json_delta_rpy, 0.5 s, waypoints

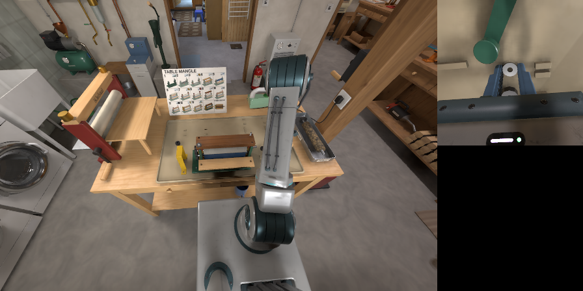R 472 -201 22, 1 0 -100, -100 0 -1, 23. Base. Camera -3 145 741, 59 -4 -81, -7 -100 0

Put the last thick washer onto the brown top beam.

{"arm": {"position": {"x": 0.2, "y": -0.4, "z": 27.6}, "rotation": {"roll": 0.1, "pitch": -0.1, "yaw": 0.0}, "grip": 0.00}, "base": {"forward": 0.0, "left": 0.2, "turn_left": 0.0}}
